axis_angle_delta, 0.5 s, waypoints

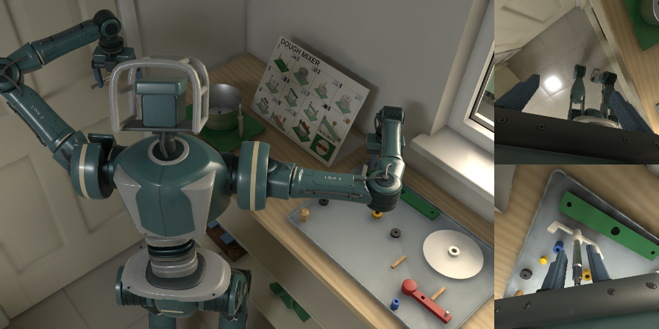R 318 -588 935, 1 0 -100, -2 -100 0, 31. L 357 218 1177, 0 0 -100, 0 -100 0, 110. Base. Camera -907 -292 2203, 68 7 -73, 10 -100 -1

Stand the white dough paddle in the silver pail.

right position: 0.0 0.0 -0.9
left position: 0.0 0.0 0.0
